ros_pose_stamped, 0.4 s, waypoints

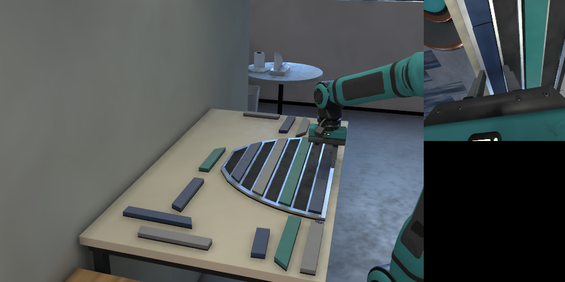R 340 -277 832, 0 0 -100, 99 15 0, 39. Camera 70 1096 1449, 41 -84 -37, -90 -44 -1
pose: {position: {x: 0.3404, y: -0.2770, z: 0.8323}, orientation: {x: 0.654, y: 0.757, z: -0.001, w: 0.000}}
gripper: {position: 0.0389}

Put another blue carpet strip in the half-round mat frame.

pose: {position: {x: 0.3749, y: -0.3305, z: 0.8660}, orientation: {x: 0.657, y: 0.754, z: -0.002, w: 0.001}}
gripper: {position: 0.0459}
